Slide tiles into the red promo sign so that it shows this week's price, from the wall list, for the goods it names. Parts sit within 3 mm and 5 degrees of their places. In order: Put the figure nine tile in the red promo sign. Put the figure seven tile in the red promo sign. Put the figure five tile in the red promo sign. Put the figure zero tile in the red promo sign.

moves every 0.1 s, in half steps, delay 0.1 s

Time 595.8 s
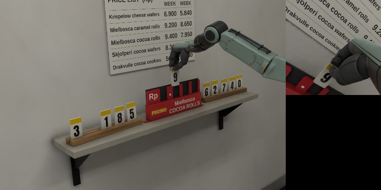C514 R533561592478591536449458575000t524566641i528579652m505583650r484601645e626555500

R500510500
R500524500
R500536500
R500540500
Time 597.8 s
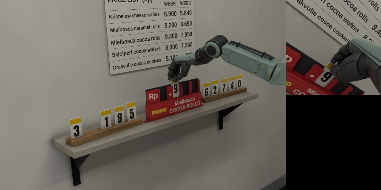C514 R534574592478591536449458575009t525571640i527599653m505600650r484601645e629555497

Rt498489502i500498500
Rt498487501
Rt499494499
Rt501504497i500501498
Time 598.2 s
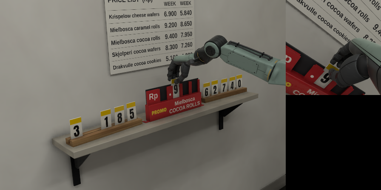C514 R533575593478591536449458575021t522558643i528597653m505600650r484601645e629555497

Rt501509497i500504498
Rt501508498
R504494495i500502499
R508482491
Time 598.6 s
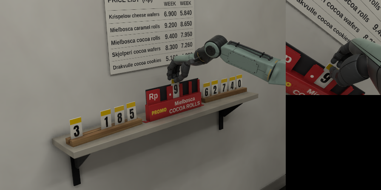C514 R533574592478591536449458575016t523566640i528601651m505600650r484601645e629555497

R508466491
R510456498
R527460518502500501500
R548474536503500503500
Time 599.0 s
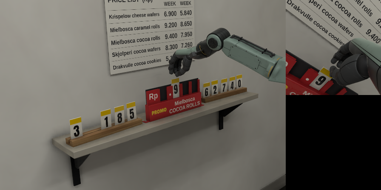C514 R536567591477590536449457575014t524567640i528600650m505600650r484601645e629555497

R562492548506498505500
R568504553510496506500
R570510553513496509500
R568512553515496513500
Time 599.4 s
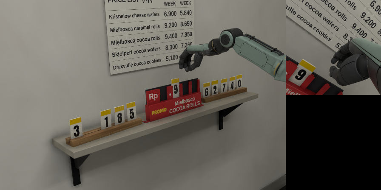C514 R549565603473587541449451571014t524567640i528600650m505600650r484601645e631555494

R563512552514496512500
R556512549513496509500
R554514547512498508500
R560516552509498508500
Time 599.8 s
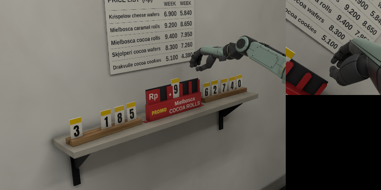C514 R562568614464580548451440564014t524567640i528600650m505600650r484601645e632555491

R566516558508498507500
R567518561503498503500
R565520562498500499500
R564520561495500496500
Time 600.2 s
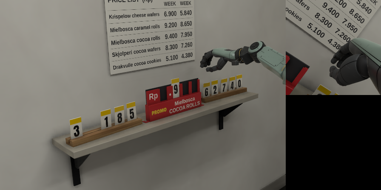C514 R576571627460577550453436561014t524567640i528600650m505600650r484601645e630555497

R561520558494500495500
R555520553492500493500
R549520550491500492500
R546520548489500491500
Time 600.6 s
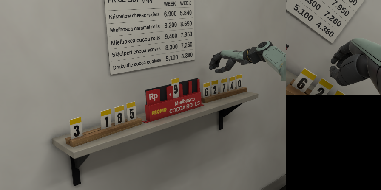C514 R589576639462581546450441563014t524567640i528600650m505600650r484601645e630555509

R544518544489502488500
R541516541489502488500
R537514537489500491500
R529510531491500492500
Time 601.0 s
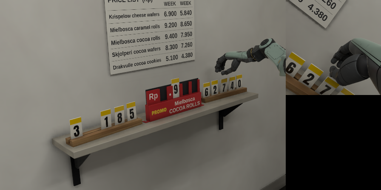C514 R599580649469587539446450568014t524567640i528600650m505600650r484601645e631552522

R520506520494500495500
R509502511
hold
hold
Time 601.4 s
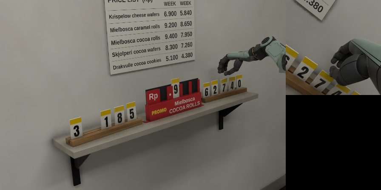C514 R603582652471589535445454570014t524567640i528600650m505600650r484601645e633550528

R498510499497502497500
R499522502494502495500
R499530502
R499530502498500499500
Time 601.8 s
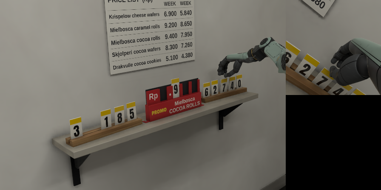C514 R602585652473590534444457571014t524567640i528600650m505600650r484601645e632550529

R496526502
R496518505
R493512508
R494506510
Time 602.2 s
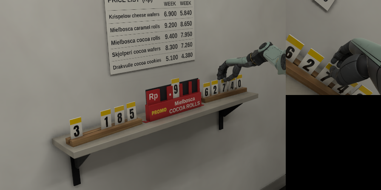C514 R602590653474591533444458571014t524567640i528600650m505600650r484601645e632550530

R496502507
hold
hold
hold
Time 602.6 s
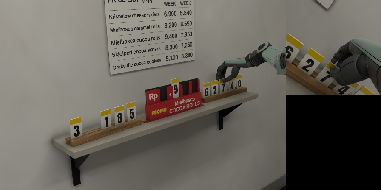C514 R601591654474591533444458571014t524567640i528600650m505600650r484601645e632549531

hold
Ri500493500m500491500
Ri500490501m500489501
Ri501493502m500489501
Ri501492501m500489500
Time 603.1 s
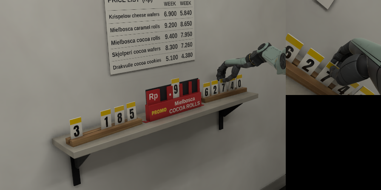C514 R601591654474591533444458571008t524567640i528594651m505593650r484601645e632549531

Ri500492501
Ri500490500
Ri499490500m500497499
Rt501501500i499488499m501497499
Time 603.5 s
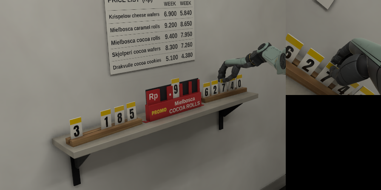C514 R601591654474591533444458571000t524566640i528585652m505583650r484601645e632549531

Rt501502499i499488498m501496498
Rt501504498i499488497
Rt501506497m500498499
Rt501509496m499500500
